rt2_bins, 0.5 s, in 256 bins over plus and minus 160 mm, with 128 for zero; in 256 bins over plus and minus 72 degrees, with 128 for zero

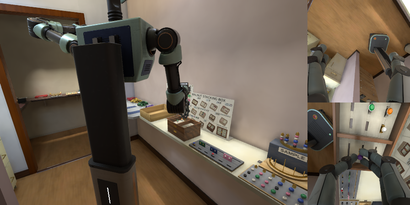R 467 -265 161, 4 -3 -100, 86 -50 5, 3, tips 0 -11 145, 12 9 147, -12 10 146. L 385 489 612, 0 0 -100, 0 -100 0, 126, tips 0 75 145, 12 -74 147, -12 -74 147. Base. Camera -590 -383 569, 91 31 -26, 31 -95 -5

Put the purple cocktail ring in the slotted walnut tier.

0 164 154 104 127 128 128 255 128 128 128 128 128 128 128 128 128 128 128 128 128 128 128 0 128 128 128 128 128 128 128 128 128 128 128 128
